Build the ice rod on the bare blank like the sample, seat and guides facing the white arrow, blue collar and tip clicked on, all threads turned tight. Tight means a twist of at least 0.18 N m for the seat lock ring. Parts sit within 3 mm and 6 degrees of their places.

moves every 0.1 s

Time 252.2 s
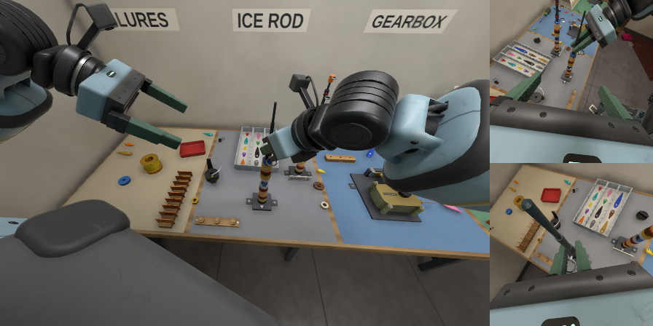C546 R513565327464575556584501554016e599539258 L471543320576563513516500401110e370554293 E526546

R501501500500516500500
R500501500499514500500
R500501500499510500500
R500501499499505500500
Re499495500
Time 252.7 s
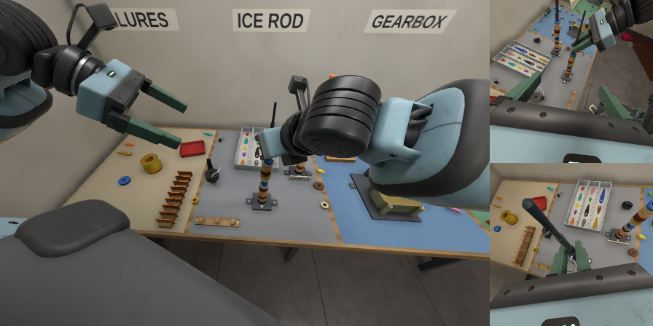C546 R513565327476574562594500535016e596537260 L471543320576563513516500401110e370554293 E526546

hold
hold
R500501499500500500516
hold
hold
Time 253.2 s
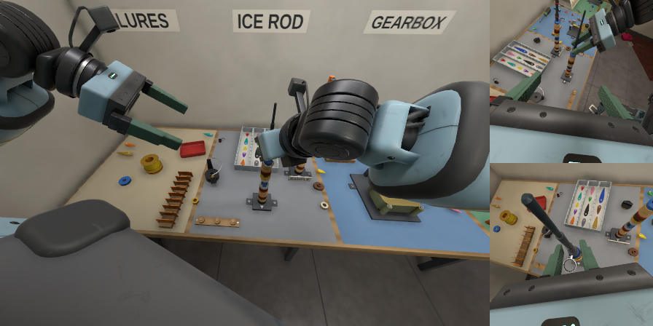C546 R513566327476574563594500535032e596536260 L471544320576563513516500401110e370555294 E526546

hold
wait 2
R500499499 L500501501500499500460
R502496494 L500504507500497500460
R505492487 L501508516500494501460
R508489478500500499500 L502515529499489501460
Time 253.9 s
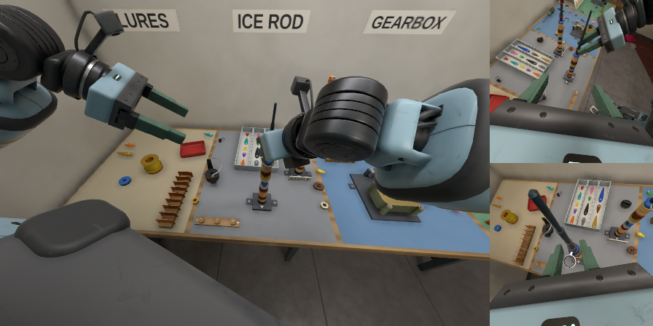C546 R514564324476575562594500535032e598535259 L471546323575564516521500402077e370555293 E526546

R513487472500499499500 L502522540499485502460
R524488472501494501500 L503526545499482502470
R535489473503489502540 L503527547499481503500
R539487470504487502540 L504527546499480503500
R535482465505487503540e540504450 L504528545499480502500
